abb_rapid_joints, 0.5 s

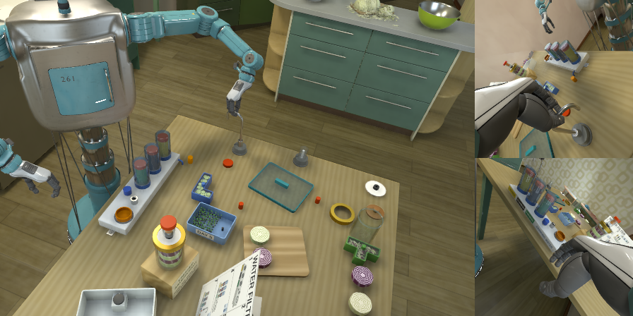R joints 82 61 -110 112 83 -29 -14, 399 -199 129, 0 0 -100, 45 89 0, 45, tips 15 17 124, 21 76 125, 4 77 125. L joints 109 110 -118 90 122 -68 -90, 269 553 191, 7 5 -100, -51 86 1, 5, tips 15 -33 124, 20 -54 125, 3 -52 125. Torso joints 436. Base. Camera 1391 -49 1146, -63 36 -69, 42 90 9
T_ROB_R: MoveAbsJ [82.2,60.9,-109.7,112.0,83.0,-29.1,-14.4], vmax, fine, tool0;
T_ROB_R: g_MoveTo 44.6;
T_ROB_R: Set_thumb [14.6,16.8,124.1];
T_ROB_R: Set_index [21.1,76.1,125.3];
T_ROB_R: Set_middle [3.7,76.7,125.0];
T_ROB_L: MoveAbsJ [109.2,109.8,-118.3,90.5,121.6,-68.1,-90.2], vmax, fine, tool0;
T_ROB_L: g_MoveTo 4.8;
T_ROB_L: Set_thumb [15.2,-33.4,124.3];
T_ROB_L: Set_index [20.3,-54.1,124.8];
T_ROB_L: Set_middle [3.3,-52.4,125.3];
Set_torso [436.2];
Set_base [0.0,0.0,0.0];

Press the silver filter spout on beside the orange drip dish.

T_ROB_R: MoveAbsJ [82.3,60.9,-109.7,112.0,83.2,-29.2,-14.4], vmax, fine, tool0;
T_ROB_R: g_MoveTo 45.0;
T_ROB_R: Set_thumb [14.7,16.9,124.1];
T_ROB_R: Set_index [21.8,76.4,125.3];
T_ROB_R: Set_middle [3.7,76.8,124.9];
T_ROB_L: MoveAbsJ [109.5,112.3,-106.7,97.4,118.0,-75.9,-79.3], vmax, fine, tool0;
T_ROB_L: g_MoveTo 0.0;
T_ROB_L: Set_thumb [16.1,-48.1,119.7];
T_ROB_L: Set_index [19.9,-45.1,121.3];
T_ROB_L: Set_middle [4.0,-46.2,122.5];
Set_base [0.0,-0.1,0.0];
